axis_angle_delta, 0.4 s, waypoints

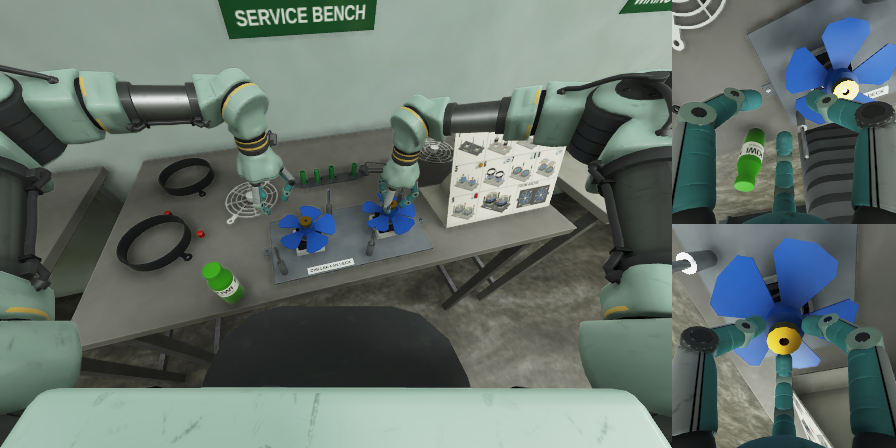R 542 -157 119, 0 0 -100, 86 -51 0, 40, tips 0 -28 147, 24 14 147, -25 14 147. L 499 164 175, 0 0 -100, 36 -93 0, 48, tips 0 32 146, 28 -16 146, -28 -16 147. Base. Head 0 52. Camera 103 0 583, 62 0 -79, 0 -100 0

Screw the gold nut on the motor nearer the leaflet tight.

right position: -0.1 0.0 0.0; rotation: 0.00 0.00 1.00 48.0; gripper: 2.9; thumb: 0.0 0.5 0.0; index: -0.5 -0.2 0.0; middle: 0.5 -0.3 0.0
left position: 0.0 0.0 0.0; gripper: 4.8; thumb: 0.0 -0.1 0.0; index: 0.0 0.0 0.0; middle: 0.0 0.0 0.0
base: 0.0 0.0 0.1
